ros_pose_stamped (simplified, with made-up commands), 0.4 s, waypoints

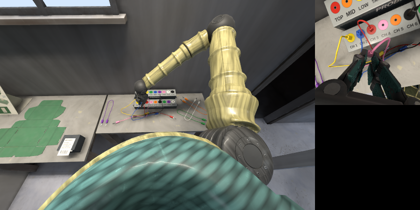R 620 -189 150, 23 -1 -97, -89 -41 -20, 13. Base. Head -30 54. Camera 112 -38 841, 50 -29 -81, -51 -86 0
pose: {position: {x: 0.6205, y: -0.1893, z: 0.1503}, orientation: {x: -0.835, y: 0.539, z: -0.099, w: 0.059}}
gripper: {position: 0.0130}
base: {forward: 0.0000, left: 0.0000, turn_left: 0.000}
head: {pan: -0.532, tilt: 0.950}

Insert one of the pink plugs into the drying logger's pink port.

pose: {position: {x: 0.6421, y: -0.2560, z: 0.1380}, orientation: {x: -0.875, y: 0.440, z: -0.192, w: -0.058}}
gripper: {position: 0.0000}
head: {pan: -0.529, tilt: 0.948}
